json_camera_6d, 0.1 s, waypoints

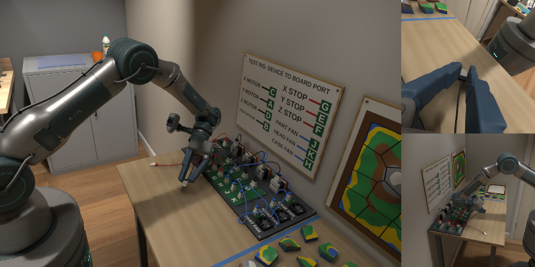R -57 151 890, -34 86 -38, -93 -26 25, 15. Base. Camera 628, 5 -87 -49
{"arm": {"position": [-0.057, 0.151, 0.890], "rotation": [-0.118, -0.441, -0.890, -0.932, -0.260, 0.252], "gripper": 0.015}, "base": [0.000, 0.000, 0.000]}

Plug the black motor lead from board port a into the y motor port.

{"arm": {"position": [-0.043, 0.141, 0.885], "rotation": [-0.202, -0.345, -0.917, -0.918, -0.260, 0.299], "gripper": 0.000}, "base": [0.000, 0.001, 0.000]}
